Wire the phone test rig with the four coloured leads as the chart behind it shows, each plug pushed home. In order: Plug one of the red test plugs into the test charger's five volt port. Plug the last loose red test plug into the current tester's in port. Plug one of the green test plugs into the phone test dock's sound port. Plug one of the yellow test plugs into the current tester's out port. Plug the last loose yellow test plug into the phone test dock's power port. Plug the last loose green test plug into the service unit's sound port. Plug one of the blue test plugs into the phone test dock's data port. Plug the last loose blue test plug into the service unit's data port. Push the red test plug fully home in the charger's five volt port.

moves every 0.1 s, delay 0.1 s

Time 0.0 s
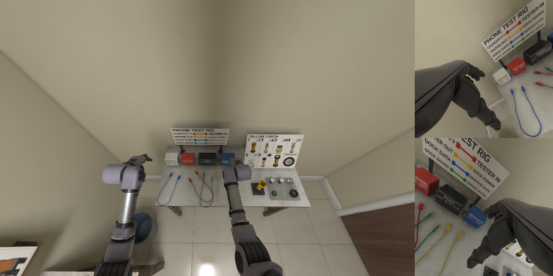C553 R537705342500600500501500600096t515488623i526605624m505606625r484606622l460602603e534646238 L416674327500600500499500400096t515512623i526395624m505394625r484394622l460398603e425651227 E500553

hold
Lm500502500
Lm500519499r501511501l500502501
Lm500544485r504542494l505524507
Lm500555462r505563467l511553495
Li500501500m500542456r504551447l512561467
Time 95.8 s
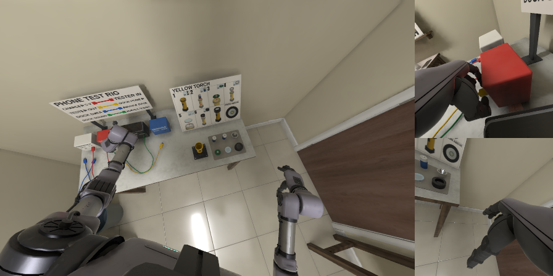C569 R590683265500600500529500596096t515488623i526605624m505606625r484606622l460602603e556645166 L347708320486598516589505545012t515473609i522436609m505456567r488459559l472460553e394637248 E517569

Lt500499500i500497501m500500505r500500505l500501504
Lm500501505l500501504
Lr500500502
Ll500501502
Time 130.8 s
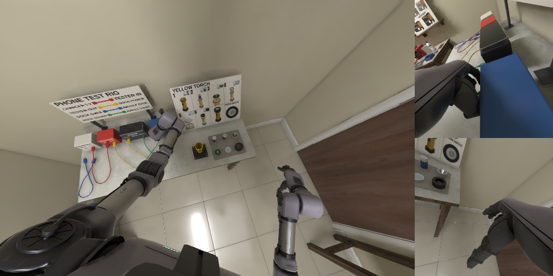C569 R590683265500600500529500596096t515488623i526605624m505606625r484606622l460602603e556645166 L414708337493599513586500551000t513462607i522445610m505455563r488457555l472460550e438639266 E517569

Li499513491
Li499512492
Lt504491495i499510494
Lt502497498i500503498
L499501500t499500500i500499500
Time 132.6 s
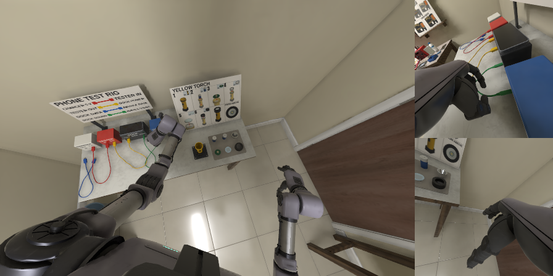C569 R590684265500600500529500596096t515488623i526605624m505606625r484606622l460602603e556645166 L417701324493599513586500551006t515469608i522438610m505456574r489460566l473462559e437646250 E517569

L501499496
hold
hold
hold
hold
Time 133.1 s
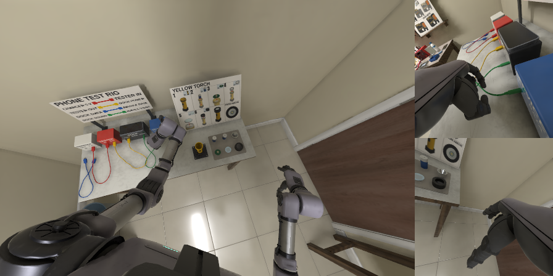C569 R590683265500600500529500596096t515488623i526605624m505606625r484606622l460602603e556645166 L418701322493599513586500551006t515469608i522438610m505456574r489460566l473462559e437646249 E517569

hold
L497503510501500500500
L494506520502501500500
L492506527503502501500
L492507527503502501500
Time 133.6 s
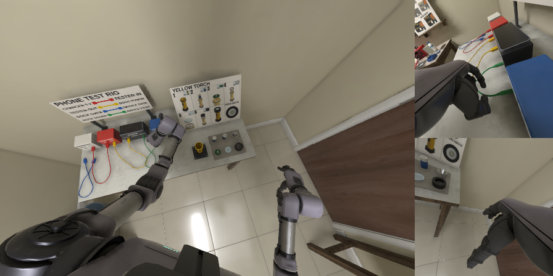C569 R590683265500600500529500596096t515488623i526605624m505606625r484606622l460602603e556645166 L416703328493599514586499550006t515469608i522438610m505456574r489460566l473462559e437645252 E517569

L495510519503501500500
L497511511
L498511505
L499509503
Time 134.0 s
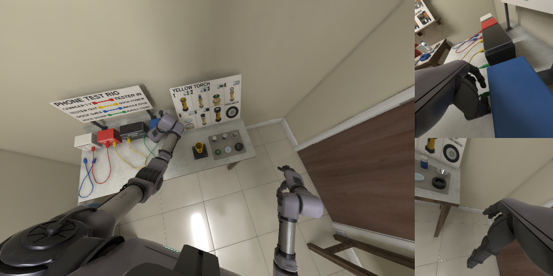C569 R590684265500600500529500596096t515488623i526605624m505606625r484606622l460602603e556645166 L414707336493598517587498549006t515469608i522438610m505456574r489460566l473462559e437641261 E517569

L500506501
hold
hold
hold
L500500501
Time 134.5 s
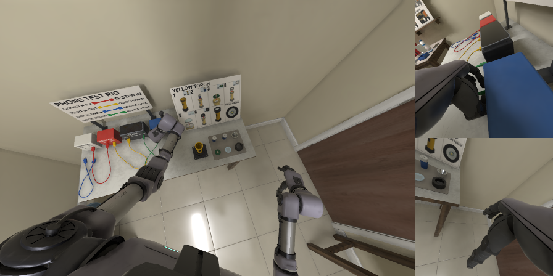C569 R590683265500600500529500596096t515488623i526605624m505606625r484606622l460602603e556645166 L414709336493598518587498549006t515469608i522438610m505456574r489460566l473462559e438641261 E517569

Lt501499500i500502500
L500499501t501495500i500505500
hold
Lt500496500i500505500
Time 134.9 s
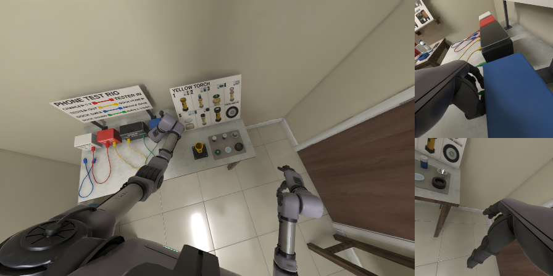C569 R590683265500600500529500596096t515488623i526605624m505606625r484606622l460602603e556645166 L414709336493598518587498549002t516466608i522441610m505456574r489460566l473462559e438641262 E517569

Lt500502500i500505500
Li500503500
Lt501495497i500505496m500500499r500500499l500500499
Lt502486493i499510492m500500497r500500497l500500497
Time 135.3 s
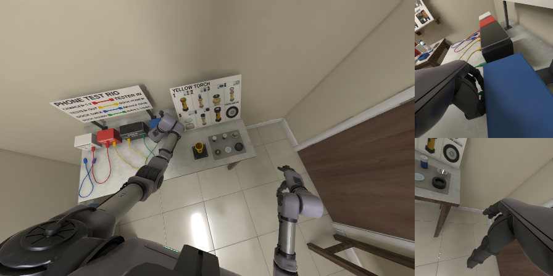C569 R590684265500600500529500596096t515488623i526605624m505606625r484606622l460602603e556645166 L414709336492598518587498549001t516467608i522445610m505456574r489460566l473462559e438641262 E517569

Li499511492
Lt501489495i499509494m500500497r500500497
Lt502489495i499511494m500500497r500500497l500500498
Lt502488495m500500497l500500498
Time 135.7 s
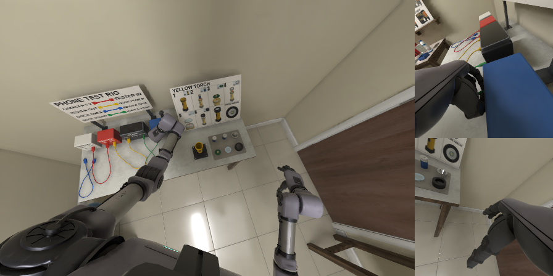C569 R590683265500600500529500596096t515488623i526605624m505606625r484606622l460602603e556645166 L414709336493598518587498549000t515464607i522446608m505456570r489460563l473462556e438641262 E517569

Li499512493m500500497r500500497l500500498
Lt502487494m500500497r500499497l500499498
Lt503486494i499513492m500500497l500499498
Lm500500497r500499498l500499498
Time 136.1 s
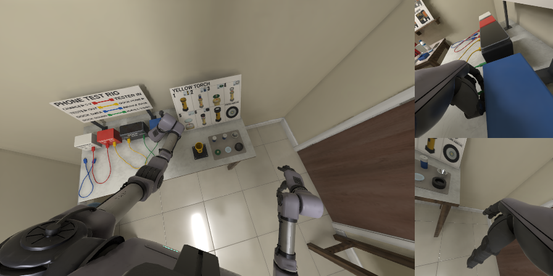C569 R590683265500600500529500596096t515488623i526605624m505606625r484606622l460602603e556645166 L414709336493598518587498549000t515463607i521446609m505456566r488459559l473462554e438641262 E517569

Lt503486493i499514491m500500497r500499498l500499498
Lm500499498
L501500500t503485492i499515490r500499499l500499499
L502500500500499501500m500499499r500499499l500499499
L502499501r500499499
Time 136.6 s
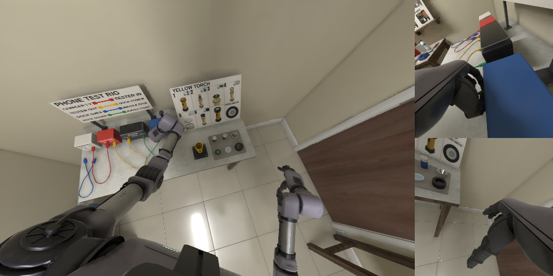C569 R590684265500600500529500596096t515488623i526605624m505606625r484606622l460602603e556645166 L414709336492598518587498549000t515463608i521446609m505455563r488458556l472460551e438641262 E517569

L501499502t503484491i499516489
L499499504
L498498506
L498498508
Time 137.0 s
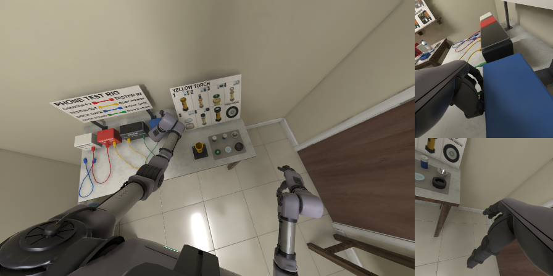C569 R596684263500600500529500596096t515488623i526605624m505606625r484606622l460602603e563645164 L420709334491598517586499551000t514462607i521446609m505455562r488457556l472460551e445641260 E517569

L497497508500501500500
L497497508
L498497507501501500500
L500497507501499500500
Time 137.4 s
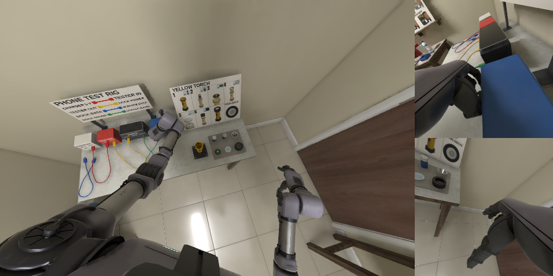C568 R597687267500600500530500595096t515488623i526605624m505606625r484606622l460602603e563648168 L421712340492598517587499549000t512462607i521446609m505455562r488457556l472460551e445643267 E517569

L503497508501497500500
L504497508501497500500
L504497508
L502498508t507486492
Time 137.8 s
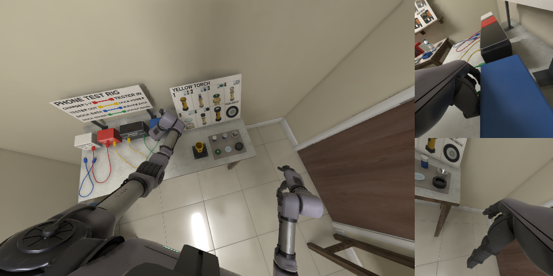C569 R595688271500600500528500596096t515488623i526605624m505606625r484606622l460602603e564649172 L419712341491598517584499554000t512461607i522446609m505455562r488457556l472460551e445643269 E517569

L500497507501502499500
L499497507
hold
hold
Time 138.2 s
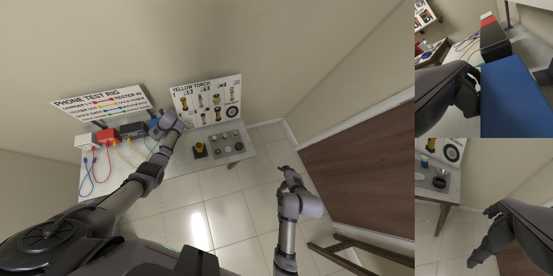C569 R595688270500600500528500596096t515488623i526605624m505606625r484606622l460602603e564649172 L419712341492598517585498553000t513461607i522446609m505455562r488457556l472460551e444643269 E517569

L501498505
L501498503501501500500
L500500501500502500500
L500501499500503500500
hold
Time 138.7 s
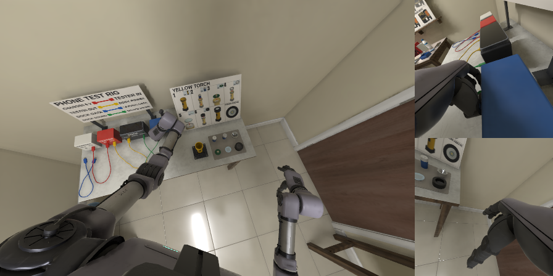C569 R595688271500600500528500596096t515488623i526605624m505606625r484606622l460602603e564649171 L419712341492598517585498552000t513462607i522446609m505455562r488457556l472460551e444644268 E517569

Lt507485492i499517488
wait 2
Lt503492496i499509495
L500501501t499500500i500501500
Li500499500
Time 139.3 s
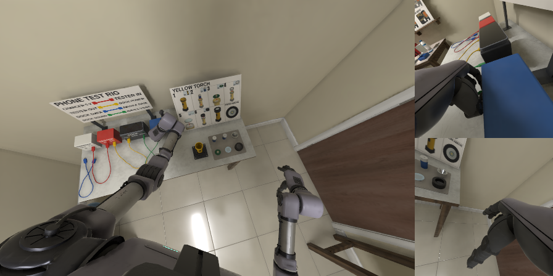C569 R590684265500600500529500596096t515488623i526605624m505606625r484606622l460602603e556645166 L414708337492598518587498549000t514462607i522446609m505455562r488457556l472460551e438640263 E517569

Lt500501500
Li500499500
Lt501501500
Lt501505500i501495500m500500501r500500501
Lt502507501i501494500m500501505r500502505l500501504
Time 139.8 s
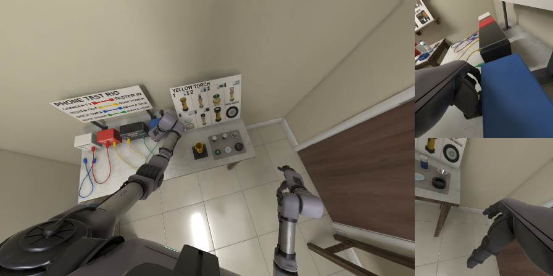C569 R590683265500600500529500596096t515488623i526605624m505606625r484606622l460602603e556645166 L414709337492598518587498549001t514465608i522443610m505455563r488457556l472460551e438640263 E517569

Li501494500m500501506r500503506l501503505
Lt501501501i500498500m500500506r500502507l501502506
Lm500500506r500501505l500501504
Lt500498500i500501500m500500505r500500504l500500503
